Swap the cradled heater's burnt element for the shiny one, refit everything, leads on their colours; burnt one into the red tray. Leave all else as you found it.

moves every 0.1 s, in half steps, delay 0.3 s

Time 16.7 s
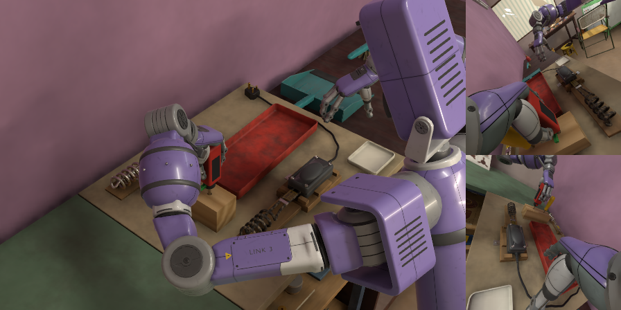C540 R580736574499600500402500481096t515488623i521606624m504606625r487607622e674702565 L492731513504600505441506420036t515477624i520427625m504425625r487429621e487714428

hold
hold
hold
hold
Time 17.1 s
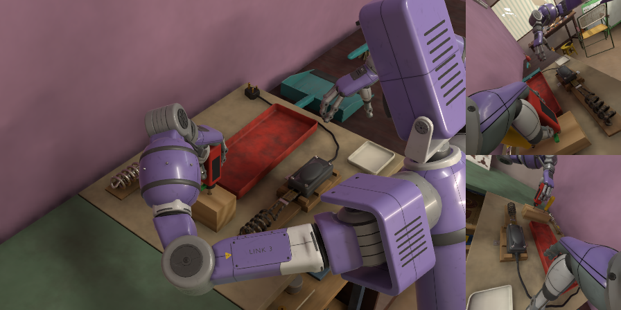C540 R579736574499600500402500481096t515488623i521606624m504606625r487607622e674702565 L492731513504600505441506420035t516476624i523427625m505425626r488434620e486714428

Lm500524491r500503500
L503498501
L501486502i497531488r500501500
L500468500r500497501
L500446500
L501430502
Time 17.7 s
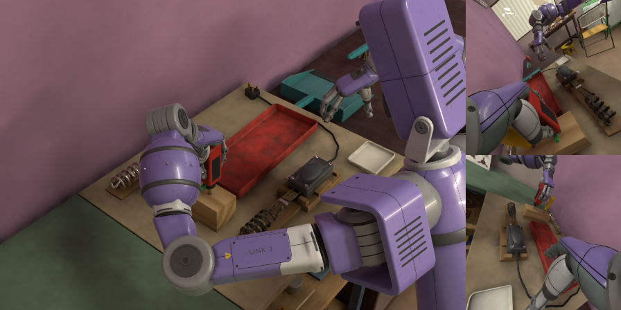C540 R579736574500600500402500481096t515488623i521606624m504606625r487607622e674702565 L492730513503600504441505420035t515476624i523427625m505425626r487435621e486714428

L501426502
L503428501
L503434501502498499500
L509448503500494500500
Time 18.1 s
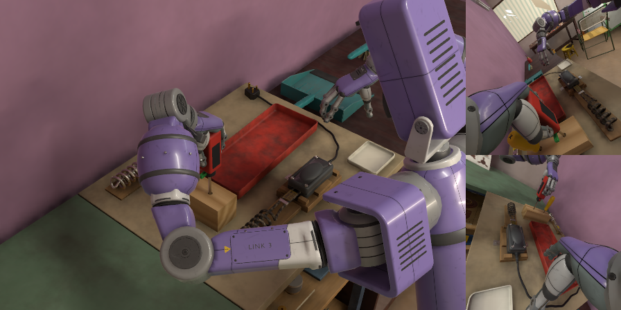C540 R579736574500600500402500481096t515488623i521606624m504606625r487607622e674702565 L492719513504600505441506420035t515476624i519426625m504425626r487434621e486711431

L526468509500484500500
L545488515500476500500e499492491
L554498519500468500500
L558498521500464500500
